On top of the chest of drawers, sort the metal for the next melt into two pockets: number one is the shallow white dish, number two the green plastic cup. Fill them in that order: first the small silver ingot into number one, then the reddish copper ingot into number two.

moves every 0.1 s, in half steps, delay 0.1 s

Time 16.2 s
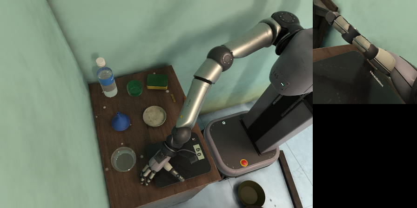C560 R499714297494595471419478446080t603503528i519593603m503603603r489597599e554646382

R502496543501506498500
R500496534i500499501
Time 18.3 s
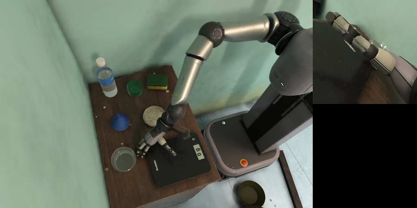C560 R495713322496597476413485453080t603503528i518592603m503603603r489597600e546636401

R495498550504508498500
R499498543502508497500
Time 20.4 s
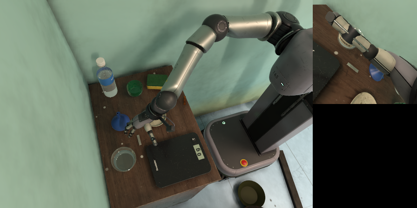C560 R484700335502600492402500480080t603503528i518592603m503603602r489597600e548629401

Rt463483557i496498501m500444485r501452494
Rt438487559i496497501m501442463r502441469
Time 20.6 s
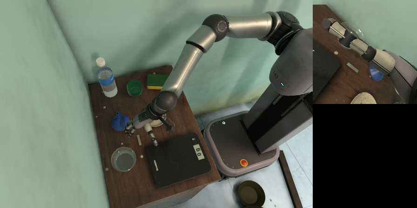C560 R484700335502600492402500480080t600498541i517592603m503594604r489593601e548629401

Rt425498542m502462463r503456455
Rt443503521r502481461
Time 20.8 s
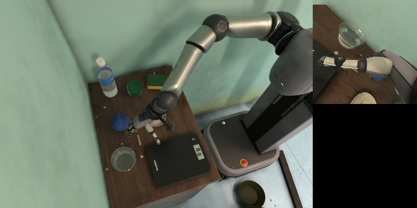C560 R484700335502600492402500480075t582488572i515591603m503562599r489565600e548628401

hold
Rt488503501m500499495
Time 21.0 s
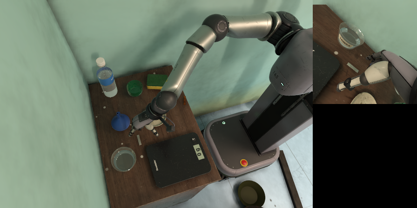C560 R484700335502600492402500480064t525487602i513590604m505537568r491533562e548628401

Rt495505501i499496501m500500496
Rt497510500i499490499
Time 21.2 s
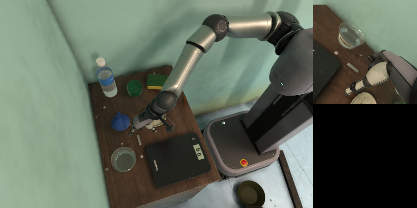C560 R484700335502600492402500480062t516489603i513589604m505537567r492533556e548628401

Rt499512496i500489497
Rt500514489i500486488
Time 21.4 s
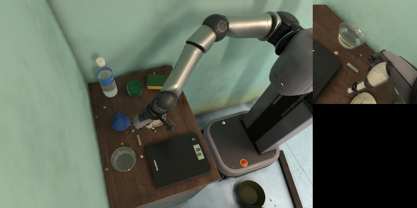C560 R484700335502600492402500480055t513493604i513585605m505537563r492533556e548628401

Rt500512487i500489488
Rt500510490i500490491
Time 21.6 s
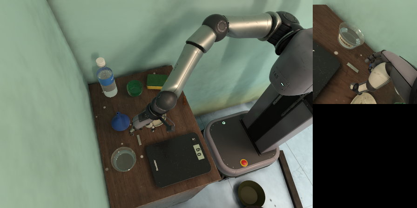C560 R484700335502600492402500480041t513502601i513576601m505537563r492533556e548628401

Rt500509495i501490496
Rt501511498i501490499
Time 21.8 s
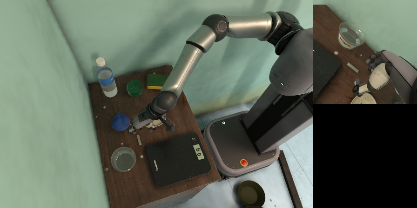C560 R484700335502600492402500480032t513508594i513570594m505537563r492533556e548628401

Rt501505499i501495499
Rt501503500i501496500
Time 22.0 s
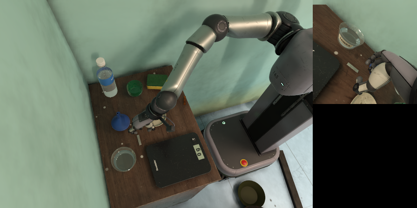C560 R484700335502600492402500480022t513515591i514562592m505537563r492533556e548628401

hold
Ri500498500
Rt500502500
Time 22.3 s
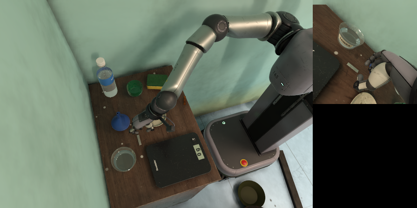C560 R484700335502600492402500480018t514517590i514560591m505537563r492533556e548628401

Rt500501500
Rt500502499i501496499m500500499r500501499
Rt500502500i500499500
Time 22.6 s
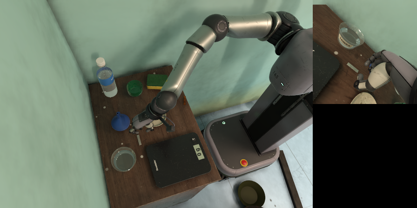C560 R484700335502600492402500480016t514519591i514558591m505537563r492533556e548628401

Rt500503499i500498499
Rt500501500i499501500
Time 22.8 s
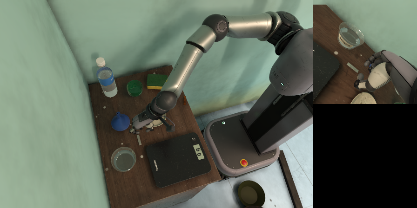C560 R484700335502600492402500480014t514520590i514557591m505537562r492534555e548628401

Rr500500501
Ri500501501
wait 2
R493516493500498500500
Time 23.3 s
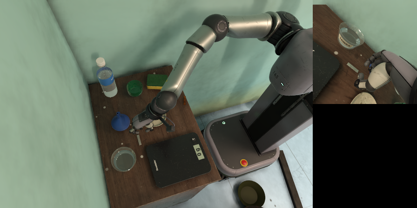C560 R484700335502600492402500480014t514521590i514558592m505537562r492534556e548628401

R486536485500496500500
R482554480502494501500
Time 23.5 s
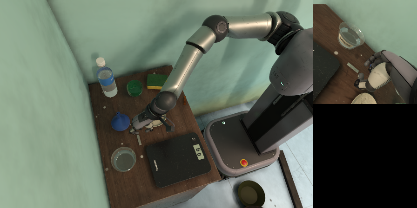C560 R484701335502600492402500480014t514521590i514558592m505537562r492534556e548629400

R482562480502494501500
R486560485
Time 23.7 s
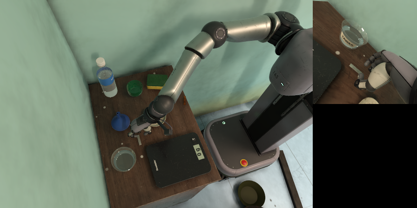C560 R482706333502600492402500478014t514521590i514558592m505537562r492534556e548633398

R492552490
R497534493
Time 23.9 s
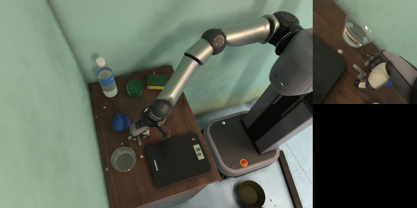C560 R480711332502600492403500477014t514521590i514558592m505537562r492534556e548638395

R499518497
hold
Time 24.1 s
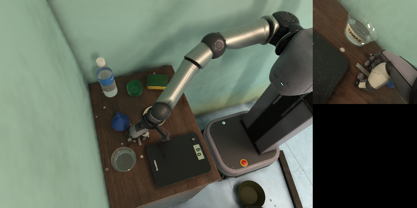C560 R480714331502600492403500477013t514521590i514557591m505537562r492534556e548642393

hold
hold
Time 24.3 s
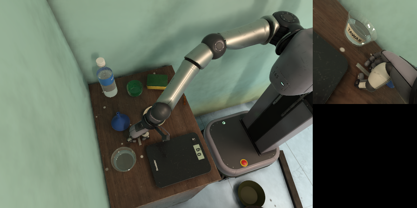C560 R480714331502600492403500477013t514521590i515557591m505537562r492534556e548642393

Rt500504501i500497501
Ri500496501
hold
Rt501503500i501495500
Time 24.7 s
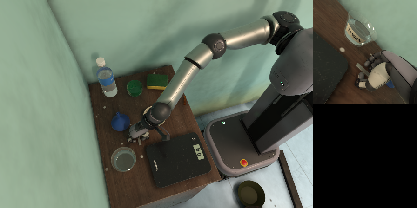C560 R480714331501600492403500477011t514523591i515555592m505537562r492534556e548642393

Ri501495500
Rt501502500i501495500
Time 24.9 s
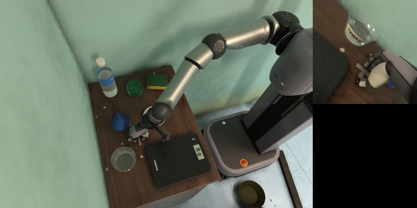C560 R480714331501600492403500477009t514524591i515554592m505537562r492534556e548642393

Rt500502500i500495500
Rt500503500i500496500
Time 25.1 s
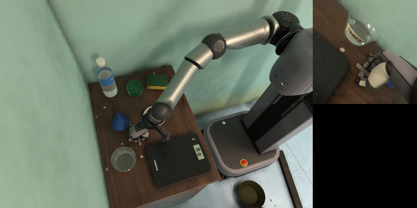C560 R480714331502600492403500477005t515526590i516550591m505537562r492534556e548642393

Ri500496500
Rt500499500i500500501
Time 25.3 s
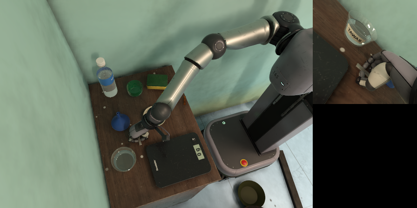C560 R480714331502600492403500477002t515527590i515548591m505537562r492534556e548642393

Rt500501499i500498499r500500499
Rt501504498i501495497m500500498r500500497
R503500499t501507497i501493496m500500497
R504486501i501494497
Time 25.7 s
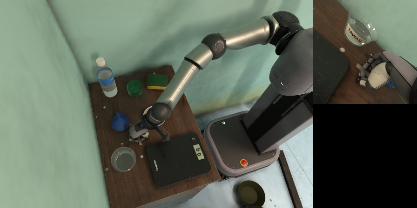C560 R480714331502600492403500477001t515528589i516547591m505537561r492534554e548642393

R507470505503502499500t500507497i501493497m500500497r500500498
R512446518504506501500r500500498
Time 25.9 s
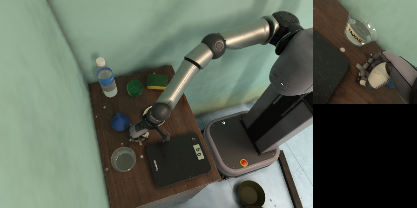C560 R480714331502600492403500477001t515528590i516547591m505537559r492534553e548642393

R522432535510512502500t501508497i502492496m500500497r500500498e498426535
R537428562515518503500r500500498e499408550
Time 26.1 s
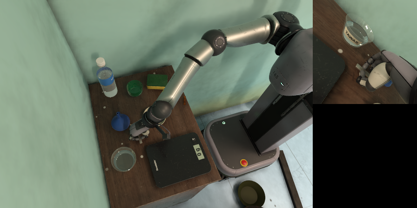C560 R481709333501600494402500478001t514528590i516546591m505537558r492534552e548639394

R551438584520522502500
R560456600523524502500m500500498r500500498
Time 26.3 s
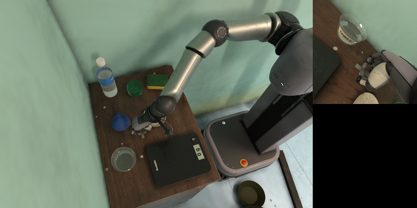C560 R483705336501600497402500482001t515528590i517546591m505537556r492534551e548632398

R563476602523524502500
R557496590520520502500
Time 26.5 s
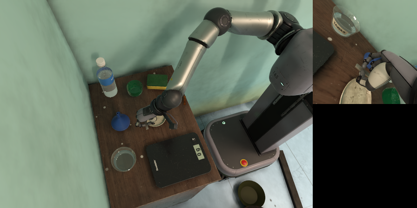C560 R487701344500600502401500488001t515528590i518546591m505537556r492534550e549624402

R546506574516514501500m500501498r500501498
R532508549
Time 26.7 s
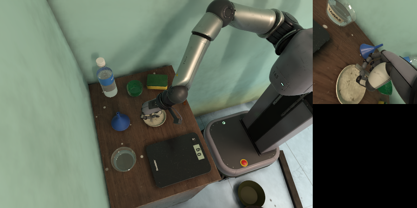C560 R493700354499600509400500495001t515528590i518546591m505537554r492534549e550618406

R519506525506504499500
R508502510
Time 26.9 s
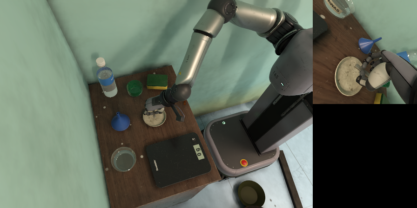C560 R495701358499599512400500497001t515528590i518546591m505538553r492535548e551615407

R503500502
hold
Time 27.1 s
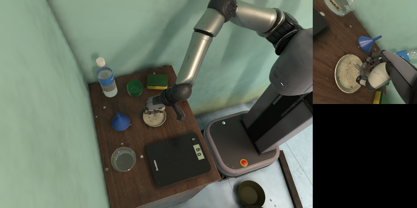C560 R496701358500599512400500498001t515528590i518546591m505538553r492535547e551615408

hold
R501520498
R502540497e490528490
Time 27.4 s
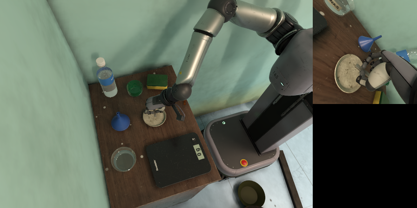C560 R496701358500599513400500498001t515528590i518546591m505538553r492535547e551615408

R502556497e486536488
R503554499
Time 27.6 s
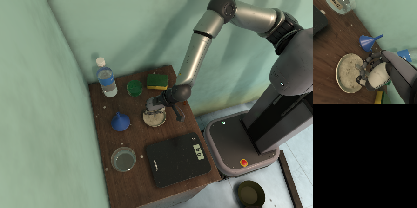C560 R496704358500599513400500498001t515528590i518546591m505538553r492535547e550617407

R503538499
hold
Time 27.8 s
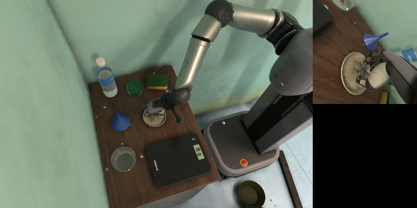C560 R496709358500599513400500498001t515528590i518546591m505538553r492535547e549619406

Rt502508496i499492495r500501499
hold
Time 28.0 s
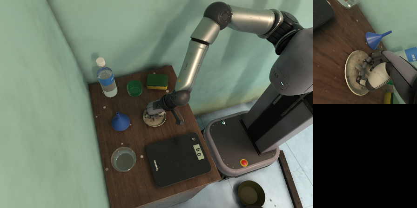C560 R496711358500599513400500498001t515528590i518546591m505538553r492535547e549621406

hold
Rt502506497i500493496
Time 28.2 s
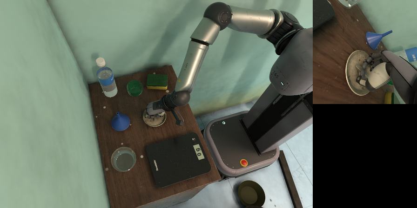C560 R496711358500599513400500498001t515528590i518546591m505538553r492536547e549621406

R503496499t500502499i500498499
Rt500499500i501501500
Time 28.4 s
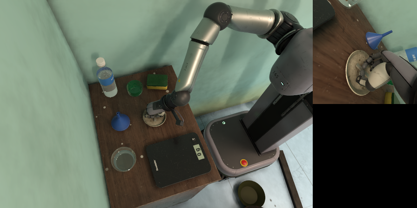C560 R496711358500599513400500498001t515528590i517546591m505538553r492536546e549621406

R503492499t499498500i500502500
R506482502t499496500i500504500
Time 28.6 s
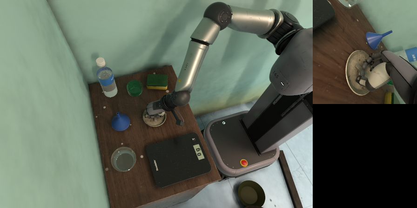C560 R496711358500599513400500498001t515528590i518546592m505538553r492536546e549621406

R513468506t499493500i499510500m500499503r500499503
R533454518502502501500t500496500i498509500m500500505r500499504
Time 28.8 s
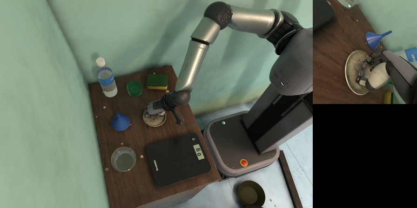C560 R496710358500599513400500498004t515526590i518548591m505538553r492536546e549620406

R558444533503504502500t500498500m500500505r500500505
R582448547503506502500i498502500m500500505r500499505e527434545
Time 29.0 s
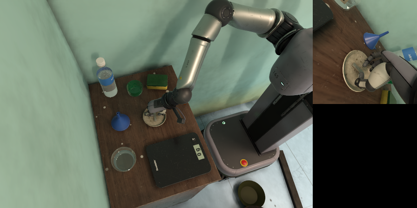C560 R497707359500599513400500498011t515522590i517554591m505537555r492535549e550617407

R598456556504506501500m500500504r500499504e531436551
R608468563506508499500i499500500m500499504r500499503e531444551
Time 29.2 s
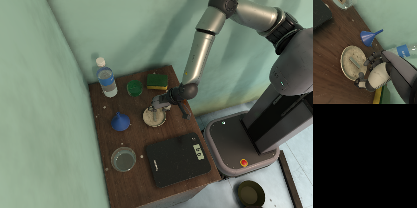C560 R503703363499599514400499499012t515522590i516556591m505537558r492535551e552612410

R611478565506508499500i499500500r500499502
R612490566506510499500
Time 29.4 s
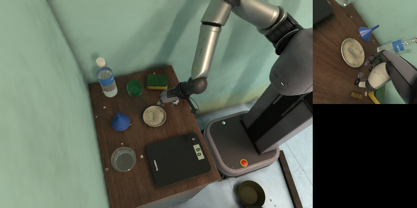C560 R511700367499599515400499501011t515522590i515556591m505537561r492534554e554607415

R610498566506510499500
R595504559507508497500r500500501
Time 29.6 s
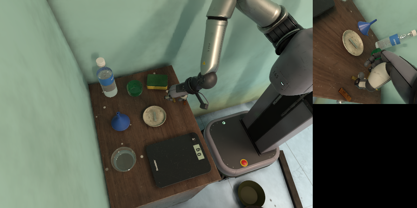C560 R518699371499599515400499503011t515522590i515556591m505536562r492534554e557603418

R579508548504508498500
R552506531504506498500e505496513
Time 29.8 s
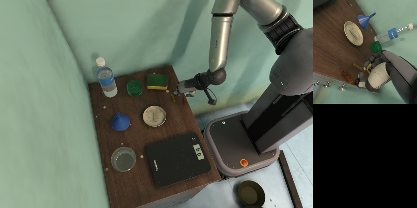C560 R527699377500599517400499506011t515522590i515556591m505536562r492534555e559600420

Re500500507
R511502505
